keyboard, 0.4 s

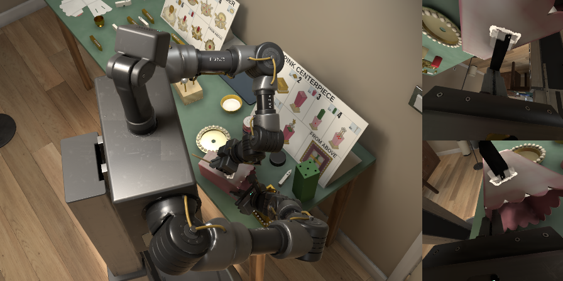R -8 1519 824, -62 57 54, 66 0 75, 2. L -74 1429 891, -63 75 20, -29 1 -96, 3. Base. Camera 1565, -5 82 57, 100 6 0

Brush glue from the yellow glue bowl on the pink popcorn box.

R> x1 L> d8 r2 s6 x3
